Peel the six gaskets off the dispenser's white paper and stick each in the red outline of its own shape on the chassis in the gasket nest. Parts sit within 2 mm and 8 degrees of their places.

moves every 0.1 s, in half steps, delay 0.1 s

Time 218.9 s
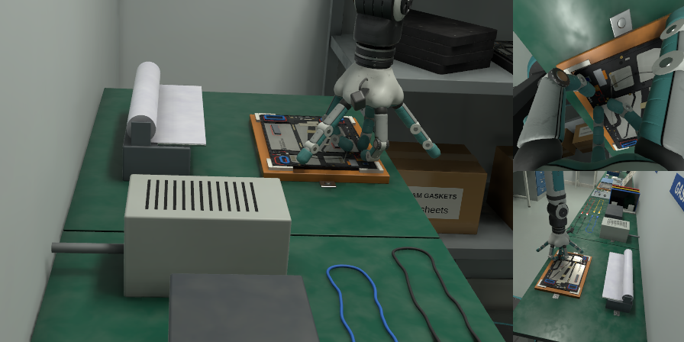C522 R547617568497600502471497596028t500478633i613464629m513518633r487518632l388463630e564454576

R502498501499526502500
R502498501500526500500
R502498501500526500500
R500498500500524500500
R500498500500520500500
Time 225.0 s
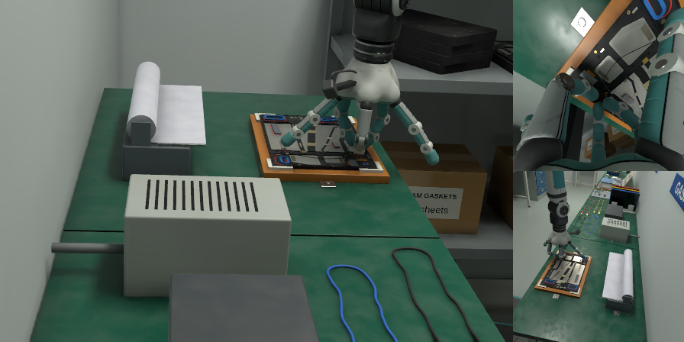C522 R547615568497600504512496599013t500486633i612464630m509512632r492512633l388464629e565452576

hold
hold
R499496502
R497492501
R495490503
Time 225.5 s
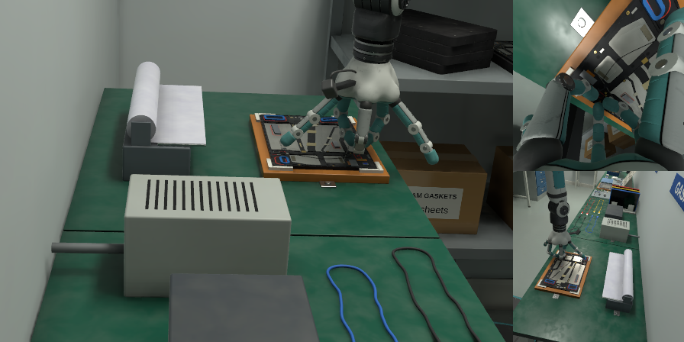C522 R546615568497600504512496599013t500486633i612464630m509512632r492512633l388464629e565452576

R495490503
R493492502
R493492502
R495492503
R497492503
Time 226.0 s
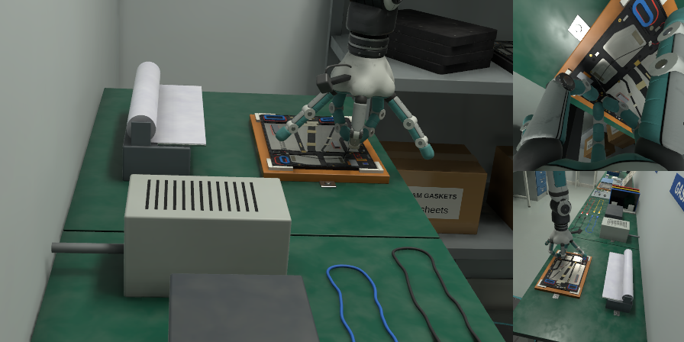C522 R544613568497600504512496599013t500486633i612464630m509512632r492512633l388464629e565451577

hold
hold
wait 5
R501498503
R503498505
R504500508
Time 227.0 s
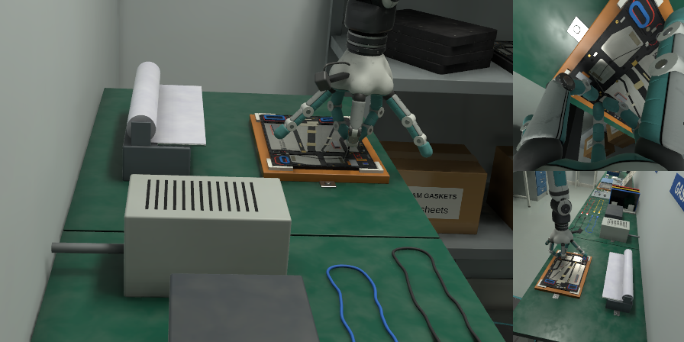C522 R544612569497600504512496599013t500486633i612464630m509512632r492512633l388464629e565450578

R504500508
R507500504
hold
R508500501
hold
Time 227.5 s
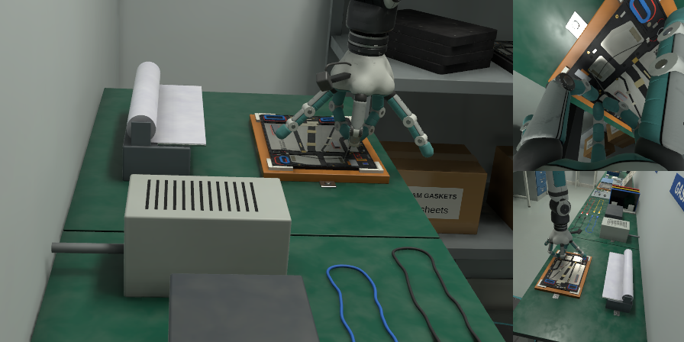C522 R545613569497600504512496599013t500486633i612464630m509512632r492512633l388464629e565450578

R506500500t500499500
R506500500
R507502498
R506502500
R506500502
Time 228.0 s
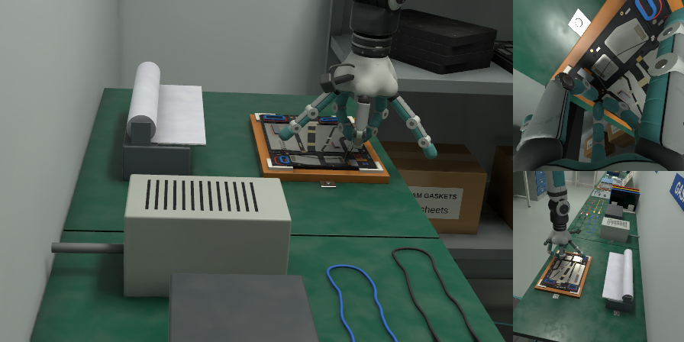C522 R546613569497600504512496599013t500485633i612464630m509512632r492512633l388464629e565451577

R506500502
R506498502
R505498504
R505498504
R504498506
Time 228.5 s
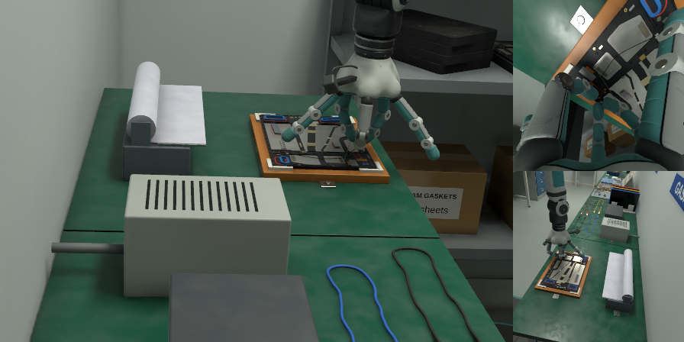C522 R547614569497600504512496599013t500485633i612464630m509512632r492512633l388464629e566451577

R504498506
R504498506
R504498506
R504498506
R504498506
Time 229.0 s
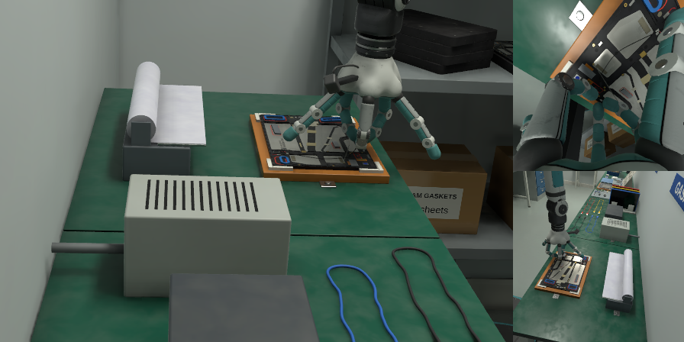C522 R547614570497600504512496599013t500485633i612464630m509512632r492512633l388464629e565451578

R504498506
R504498506
R504498506
R503498505
R503500505
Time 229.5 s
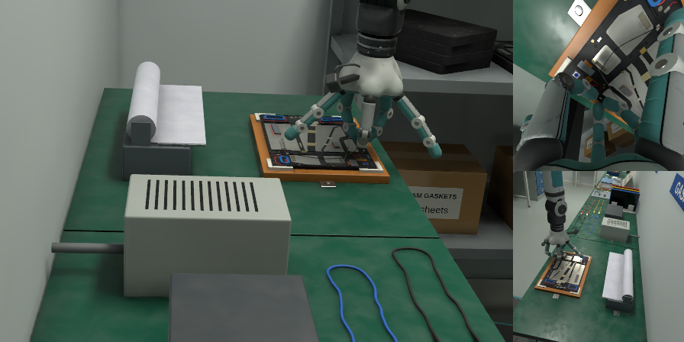C522 R548613571497600504512496599013t500485633i612464630m509512632r492512633l388464629e565450578

R502500507
R502498507
hold
R501498504
R500498506
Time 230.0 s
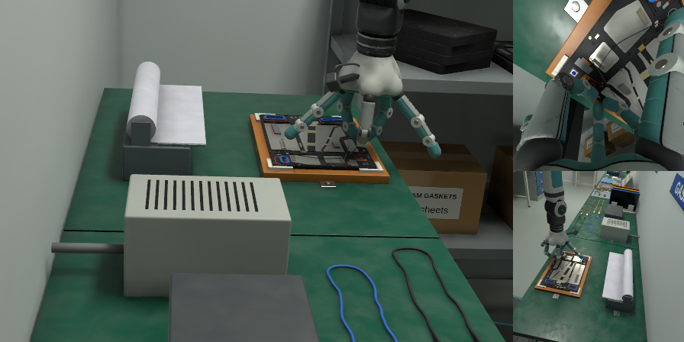C522 R548614572497600504512496599013t500485633i612464630m509512632r492512633l388464629e565450579

hold
R500498506
R500500506
R500500506
R500500506
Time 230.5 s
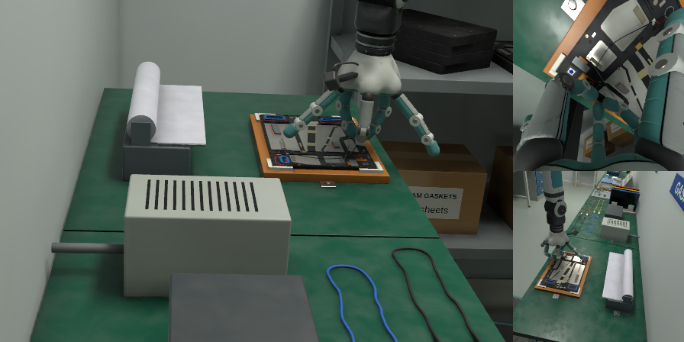C522 R548613573497600504512497599013t500486632i612464630m509512632r492512633l388464629e565450580

Rt500500501
R499500504
R498500506
R498500506
R499500504t500498502
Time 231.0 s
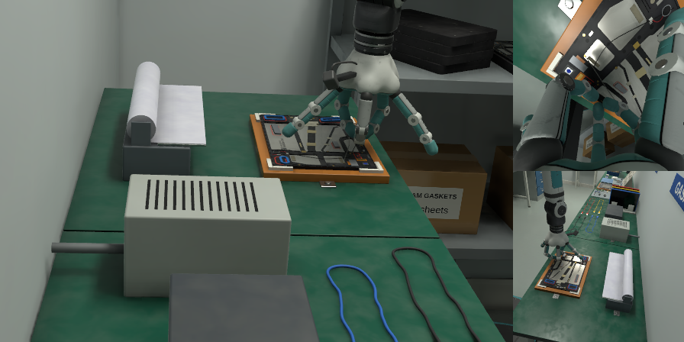C522 R547613574497600504512497599012t500487631i612464630m509512632r492512633l388464629e564450580

R497500503
R497500503t500497503
R497500503
hold
R497500501t500496503
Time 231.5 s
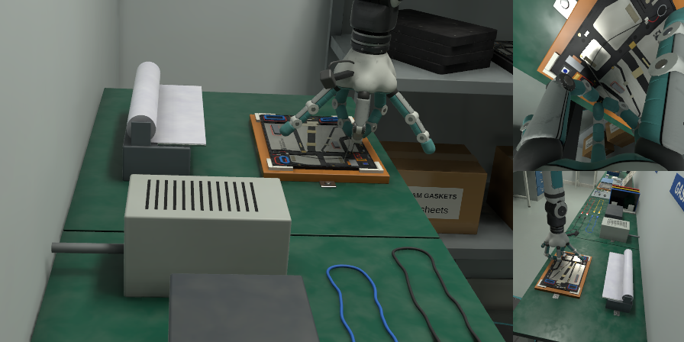C522 R546613575497600504512497599012t500487631i612464630m509512632r492512633l388464629e564450581

hold
R499502502
Rt500496504
Rt500495504
hold
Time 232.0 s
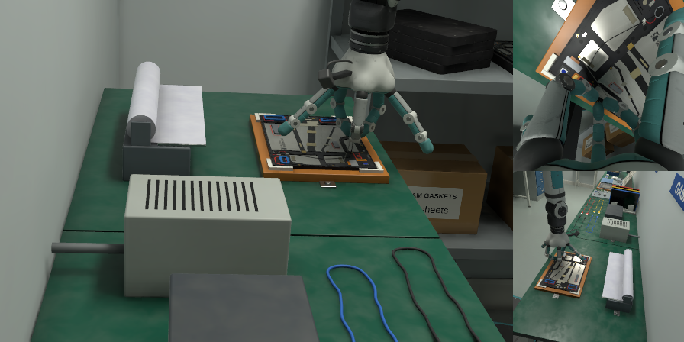C522 R546613575497600504512497599012t500487631i612464630m509512632r492512633l388464629e563450581

hold
hold
R502500501t500494505
R503496499
R503496497
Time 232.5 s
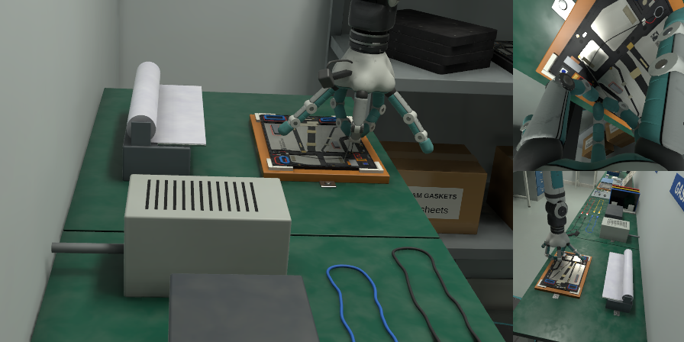C522 R546613575497600504512497599012t500486632i612464630m509512632r492512633l388464629e564450582

R503496497
R503496497
R506496496t500499501
R508496496
R509498499t500502498
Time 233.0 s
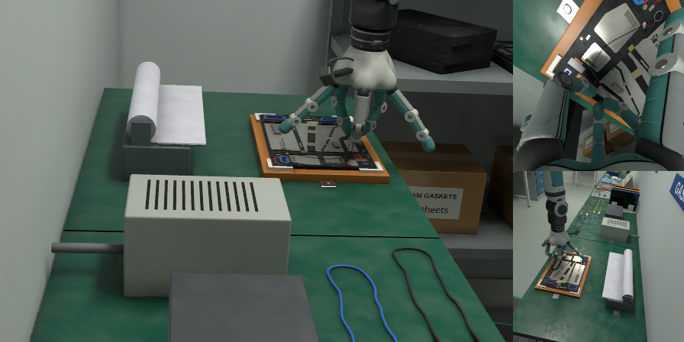C522 R546612574497600504512497599016t500481636i612464630m509512632r492512633l388464629e565449581

R510498501t500504497
R512498502
R512498502
R512498502
R512498502
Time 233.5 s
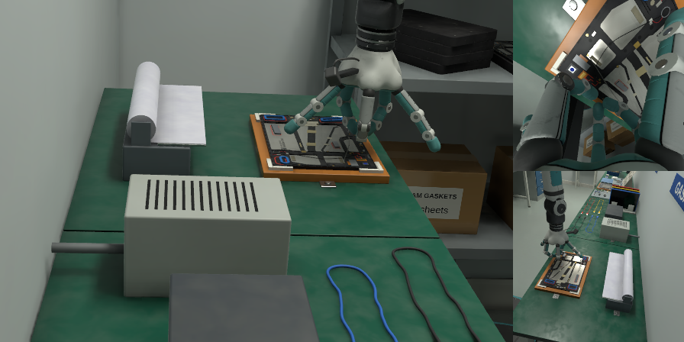C522 R548612573497600504512496599013t500485633i612464630m509512632r492512633l388464629e565449580

R510498501
hold
hold
hold
hold
hold
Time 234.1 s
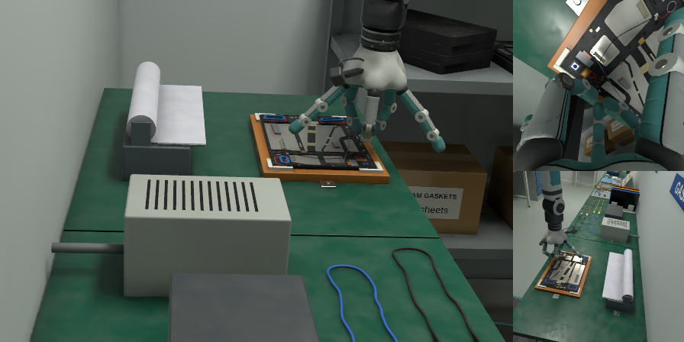C522 R550612573497600504512496599013t500485633i612464630m509512632r492512633l388464629e566448579

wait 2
R491498495t500497500m502503500r498503500
R477498486498496499500t500493500m504506500r496506500
R458496475498492499500t500490500m505508500r494508500
R444496466498488499500m505507500r495507500
R439496461498488499500
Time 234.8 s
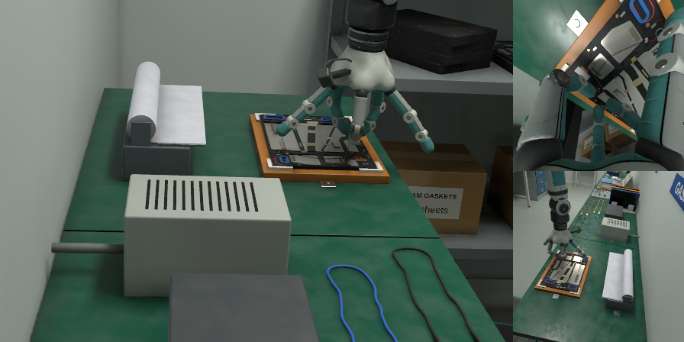C522 R543611569498600503508497600027t500478633i612464630m513517632r487517633l388464629e565449579

R439498461497488497500
R441500463497488497500
R444502466498488499500t500499500
R449502468498490499500
R456502473498490499500
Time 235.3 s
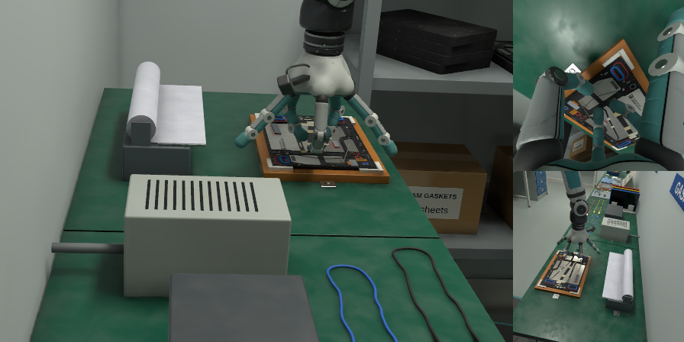C522 R527612559500600501497499600035t500475633i612464630m515521632r485520633l388464629e563455578

R467502480
R480502489497496501500
R489500494
R494498498500498500500
R498498499
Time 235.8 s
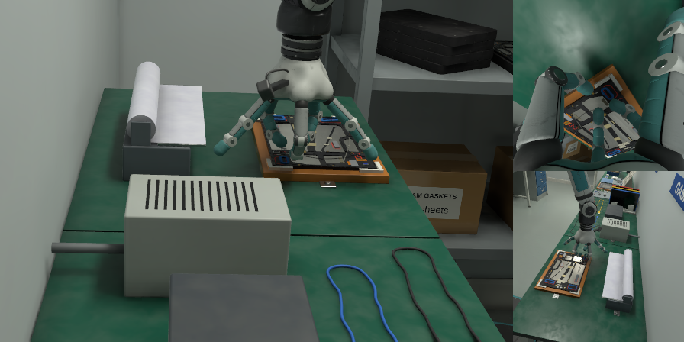C522 R519613554500600500493500600035t500474633i612464630m515521632r485520633l388464629e561459578

hold
hold
hold
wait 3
R497508501500498500500
R492518499500496500500
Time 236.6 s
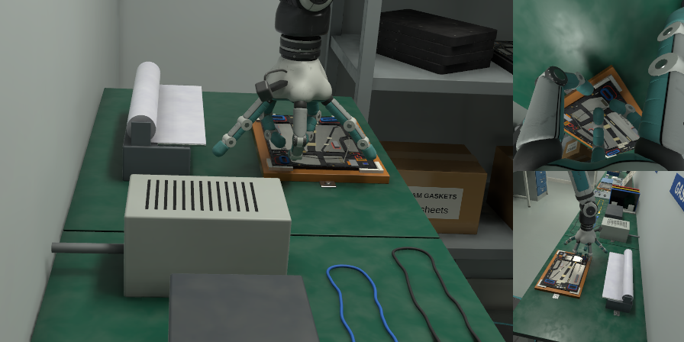C522 R519613554500600500492500600035t500474633i612464630m515521632r485520633l388464629e561460577

R492520499
R497516501500498500500
R499510502
R501506503
hold
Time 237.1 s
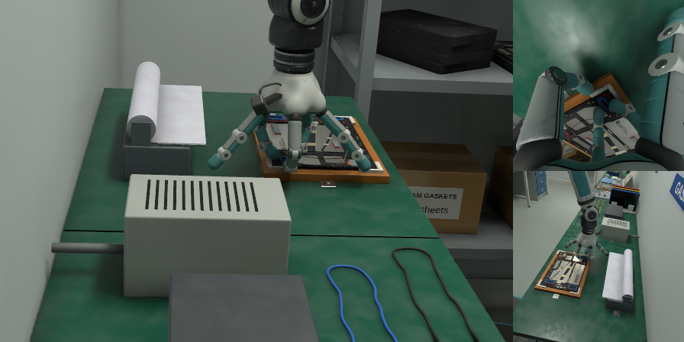C522 R517618554500600500490500599035t500474633i612464630m515521632r485520633l388464629e560465577

hold
hold
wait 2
R502498501499500497500
R502498501500500494500
R501498503
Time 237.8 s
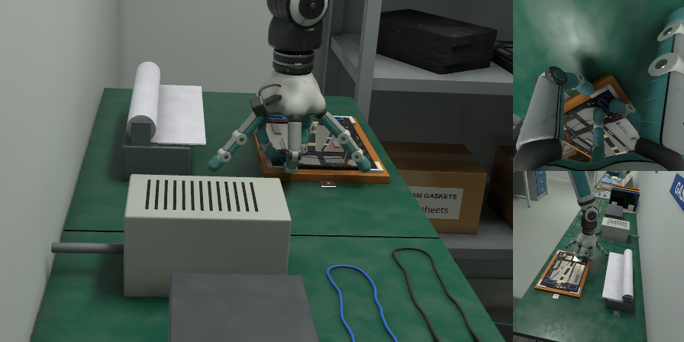C522 R518618554502600500490500600035t500474633i612464630m515520632r485520633l388464629e559465577

hold
Rm500501501
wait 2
Rt500504500m498498501r502497500
Rt500505500m497496501r503496500
Rt500505500m497496500r503496500
Rt500500499m500500499r501500499
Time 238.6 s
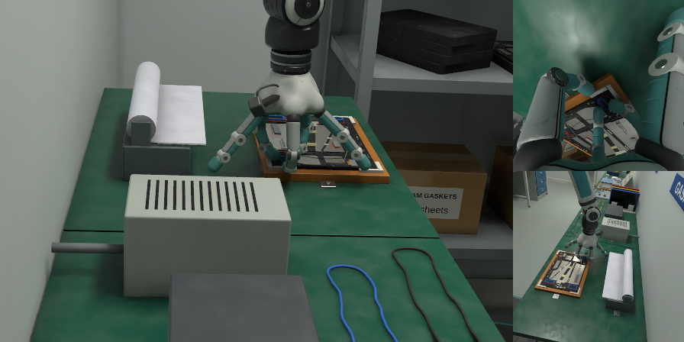C522 R517618554503600501490500599030t500477633i612464630m514519633r486519633l388464629e559466577

Rt500501498i499500501m499499498r502499498l501500502
R502498501t500501498i495501504l504501503
Rt500503499i493502506m498498499r503498499l506502505
Ri493502506r502498499l506502505
Ri494502505l506502505
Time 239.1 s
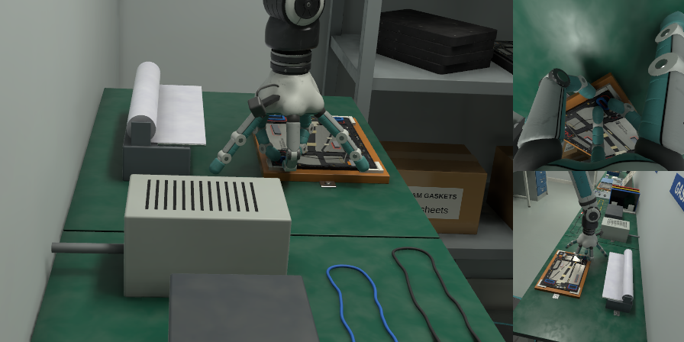C522 R518618554503600501490500599027t500480631i608465633m514517632r487517632l391465632e559466577

Ri495502504m497499499l506502504
Ri497501502l506502504
Rl506502504
Ri499500501
Ri497501502l504501503
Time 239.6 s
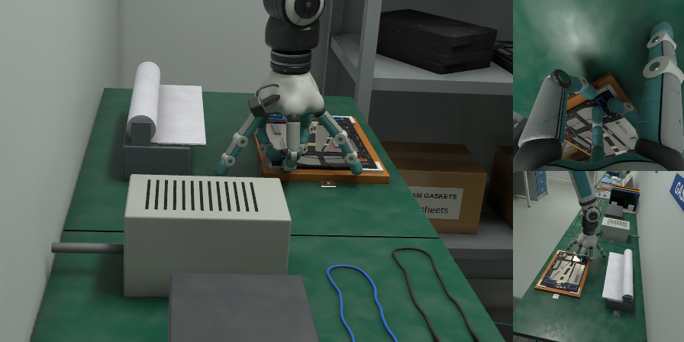C522 R518618554503600501490500599025t500481631i602467639m514516632r486516632l399467638e559466577

Rl504501503
Ri499500501l504501503
Ri499500500l504501503
Ri501500499l498500499
Ri501500499l498500499
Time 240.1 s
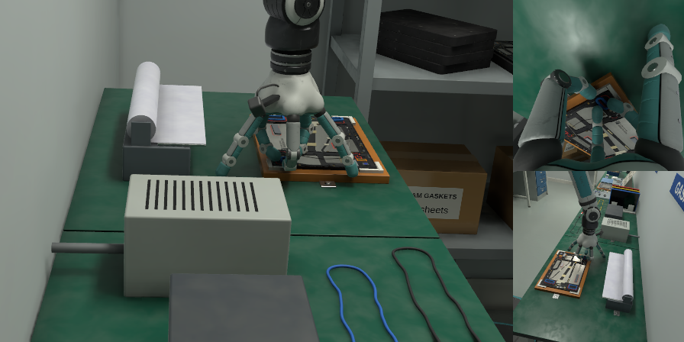C522 R518618554503600501490500599025t500481631i600468640m514516632r486516632l405469642e559466577

Ri501500499l499500499
Ri501500499l499499499
hold
Rl498499498
Ri501499499l498499498
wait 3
R501496503i510497491l487496490
R499494504
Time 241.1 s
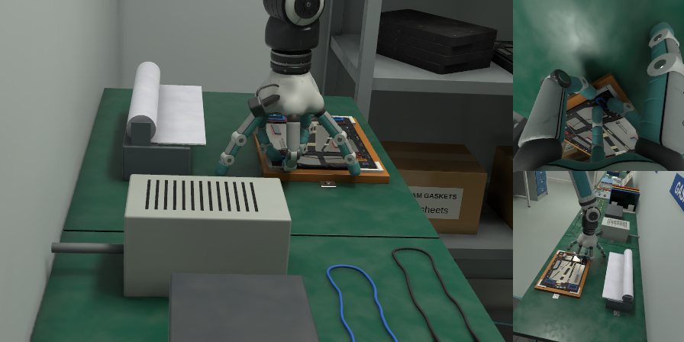C522 R518618554503600501490500599025t500481631i601467638m514516632r486516632l401467639e559466577

R496494505499500502500i509497492
R494498506499502504500
R496502505
R499502504499500502500
hold
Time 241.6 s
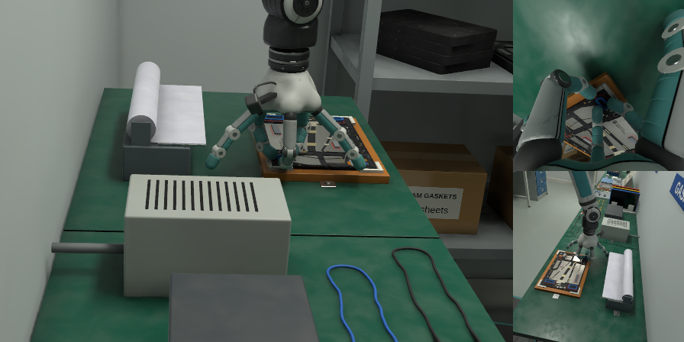C522 R516618555502600500491500600025t500481631i610464630m514516632r486516632l389464630e559466578

hold
R502498501
hold
hold
hold
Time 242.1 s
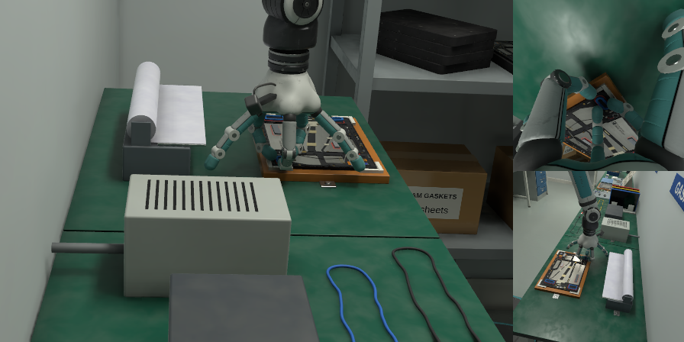C522 R516618555501600500491500600025t500481631i610464630m514516632r486516632l389464630e559466578

Rm499500500r501500500
Ri500499500m500499500r500499500
Rt500499500i500499500m500501500r500501500
Ri500501500m501501500r499501500
Rt500498500i500501500m501502500r499502500
Rt500496500m502503500r498503500
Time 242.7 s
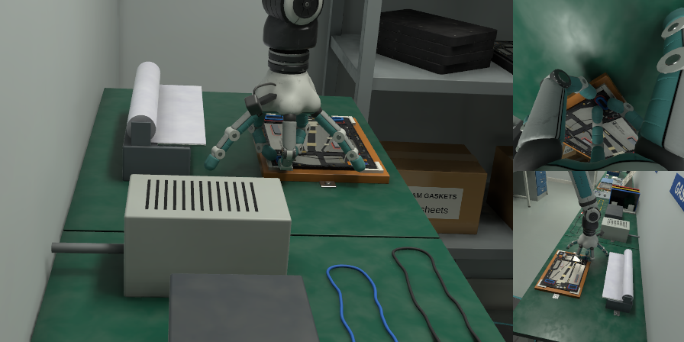C522 R516618555501600500491500600026t500481631i610463630m514517632r486516632l389464630e559466578

Rt500494501i501500500m502504500r498504500l499500500
Ri502499499m501503500r499504500
Ri502499499l499500500
Rt500498501m500501501
hold
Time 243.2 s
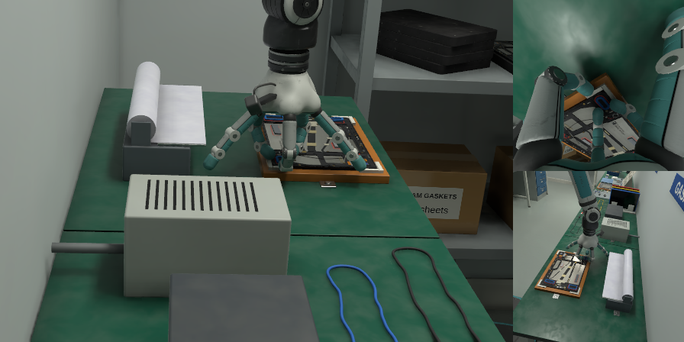C522 R516618555501600500491500600036t500475632i612463629m516521632r484521632l387463629e559466578

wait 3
Rm499500500
hold
hold
R501490503
R501480503
R502464501499500502500
R504456501
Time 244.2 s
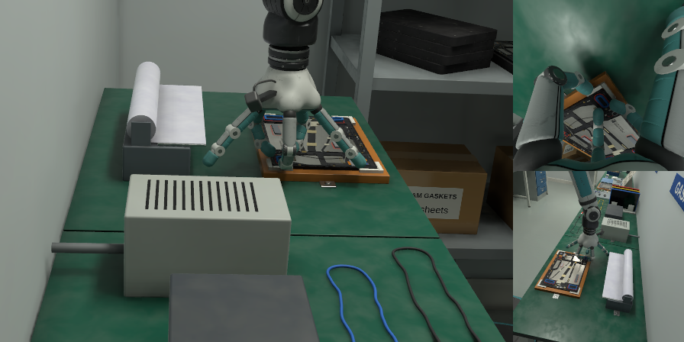C522 R516616555501600500491500600037t500473633i613463629m515521632r484521632l387463629e559464578

R502458501
R501468503i501500500
R499478502i503500497
R501486503
Ri501500499
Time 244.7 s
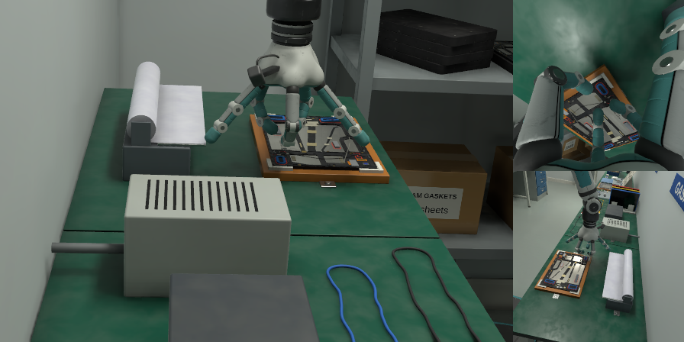C522 R516607555500600500490500600037t500473633i612463630m515521632r484521632l387463629e561457579

hold
R502498501
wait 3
Rt500503501i496501504m500500502r501500502l504502503
Rt500514505i477509518m502503511r499504511l519508515
Rt500531506i445521528m499499518r503499518l553522527
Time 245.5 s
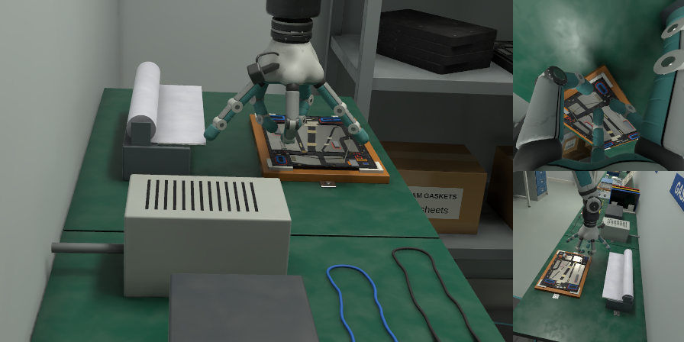C522 R516607555501600500491500600036t500475633i612464630m515521634r484521633l390464631e562456579

Rt500543499i425528524m498498518r503499518l573530523
Rt500538492i432526512m497497512r504498512l569528513
Ri461515502l545517502
Ri481507498l522508498
Rt500502499i494502498m498497499r502497499l506502499
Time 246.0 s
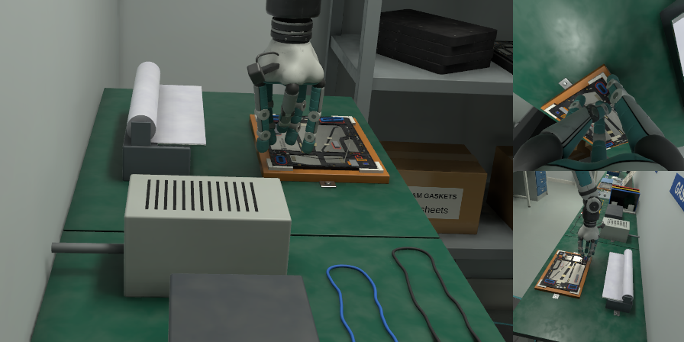C522 R516607555501600500491500600035t500523632i528495656m515522655r486523655l468496657e562456579

Rt500494505i493501492m497496492r503495492l509501492
Rt500489508i496498476m498496476r501495477l507497475
Rt500480513i502495459m502502460r497500461l505496459
Ri509494463m505506465r495505465l494493461
Rt500485510
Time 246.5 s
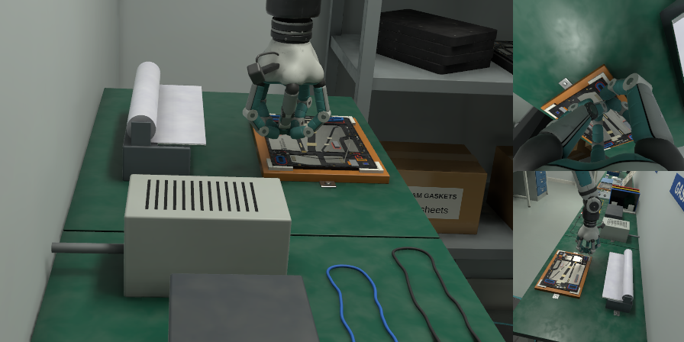C522 R516607555501600500491500600022t500515637i517496626m514515627r486515628l484496625e562456579

Rt500491505r498504491
Ri504498497m502503497r498503497l496499497
Ri502499496m501502496r499502496
R500500506499502502500l499500499
R495502515
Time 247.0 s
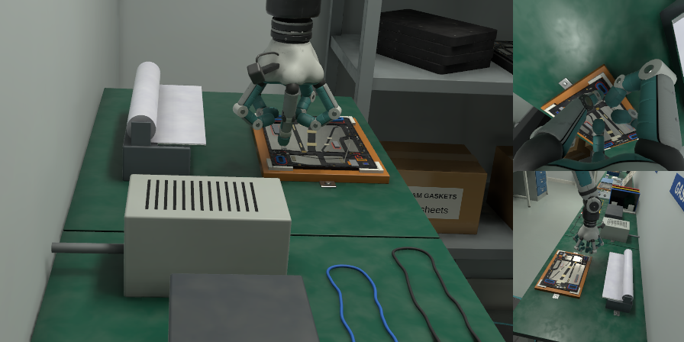C522 R516607555500600500491500600020t500501646i526492609m516522610r485522610l474492609e562456579

R493512515500502500500
R496524507500502500500
R500528500
R503520499
R503510497
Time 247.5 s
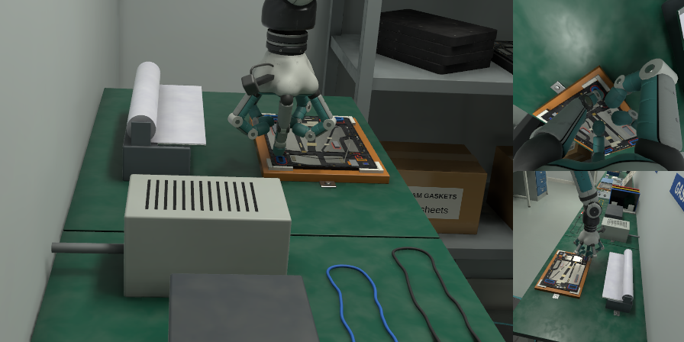C522 R515612556500600500492500600021t500500646i526492608m516522608r485522608l474492608e560460580

R501506496
R503506497
R503504499
R503504499
Rt500498501
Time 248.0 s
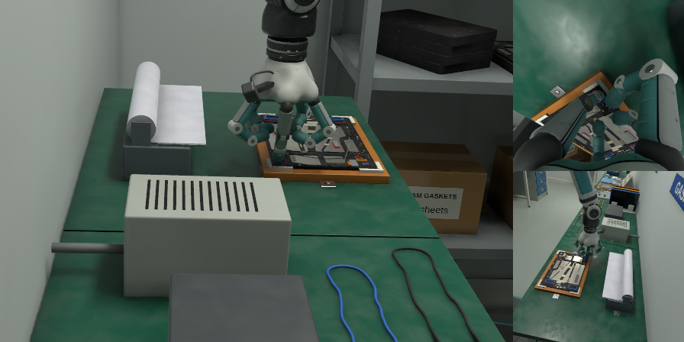C522 R514614555500600500492500600022t500502645i526492608m516522608r485522608l474492608e559462579

R503500503t500497502
R502494507t500496502
R503490509t500495502
R503488509
R501490515t500500501
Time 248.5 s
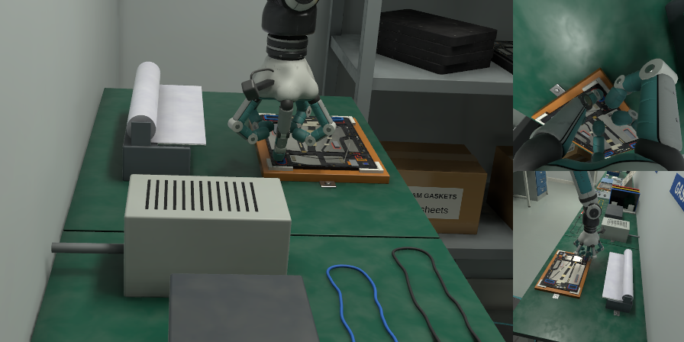C522 R515613556500600500492500600021t500499647i526492608m516522608r485522608l474492608e559462579

R500494525t500502500
R500498525t500502499
R501502511
R502506501
R503506497
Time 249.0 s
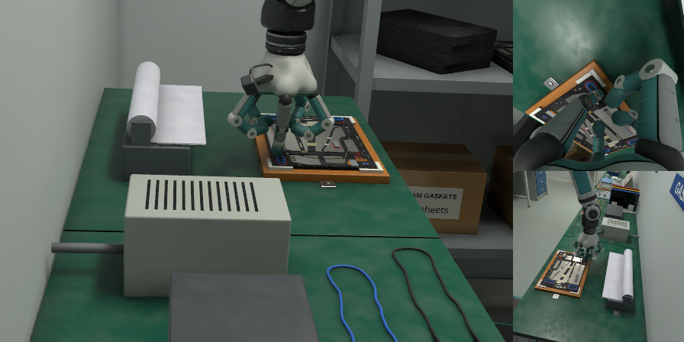C522 R514613560500600500492500600020t500500646i526492608m516522608r485522608l474492608e559460582

R503504497
R503504497
R503504499
hold
Rt500496502
Rt500496503
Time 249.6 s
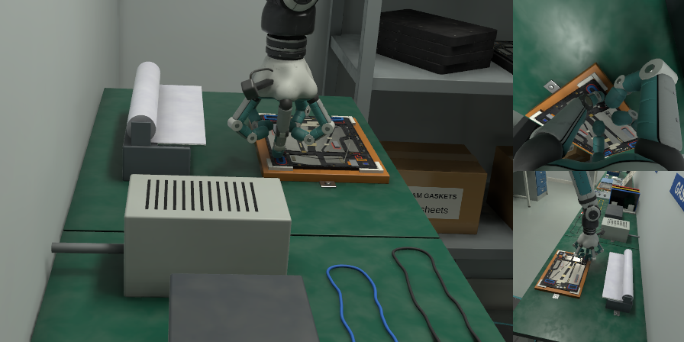C522 R514614559500600500492500600022t500503645i526492608m516522608r485522608l474492608e559462581

Rt500495503
R501500503
R502496507t500494503
R501490509t500494503
R501488509t500495503
R502486513t500499500
R503486522t500503499
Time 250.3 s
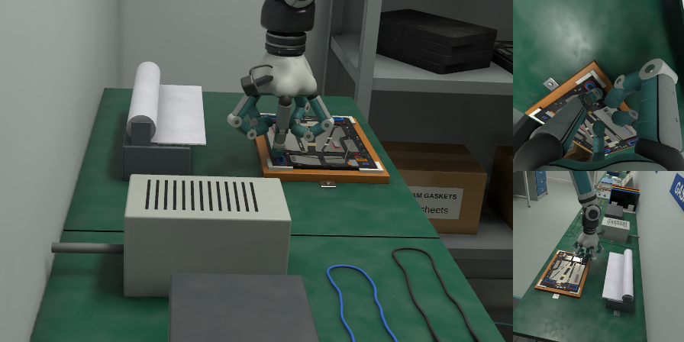C522 R514613560500600500492500600022t500497648i526492608m516522608r485522608l474492608e559460582

R502490543
R504496571t500502499
R504498596t500501499
R504498613
R504500607
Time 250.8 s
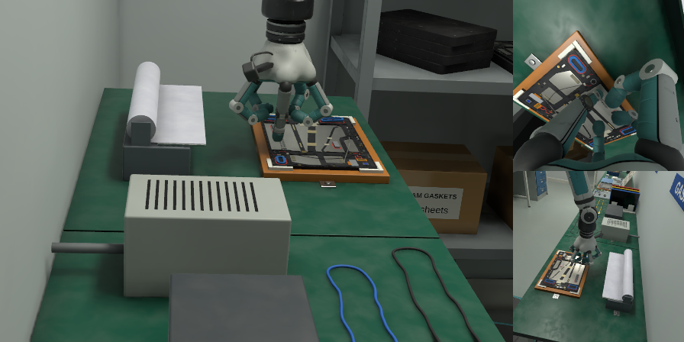C522 R514611574500600500492500600020t500500647i526492608m516522608r485522608l474492608e557457590

R505504584
R504508552
R504510520
R502510501
R502508494
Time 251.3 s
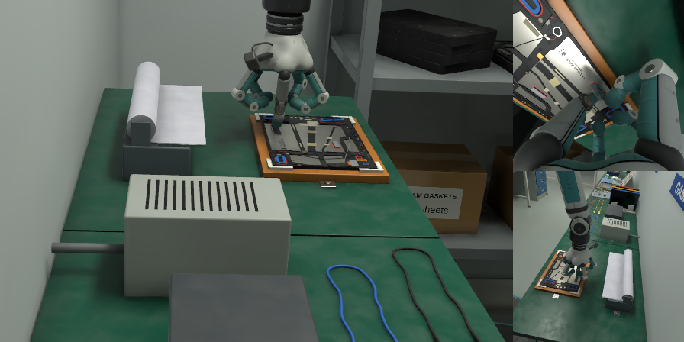C522 R515613593500600499492501600020t500500646i526492608m516522608r485522608l474492608e554456601

R504506495
R503506497
hold
R502504501
R501500503t500497502
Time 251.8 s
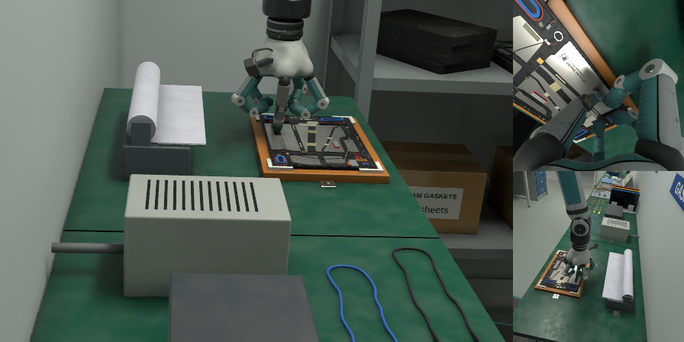C522 R515615591500600500492500600022t500502645i526492608m516522608r485522608l474492608e553458600

R502496507t500496503
R501492509t500496503
R501490509t500496502
R500490519t500499500
R500494538t500501499
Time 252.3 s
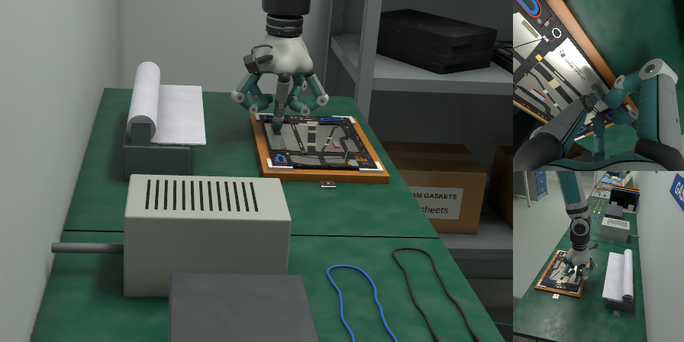C522 R515613593500600500492500600021t500498648i526492608m516522608r485522608l474492608e554457601

R499498540
R499502521
R502506501
R504506495
R503504497
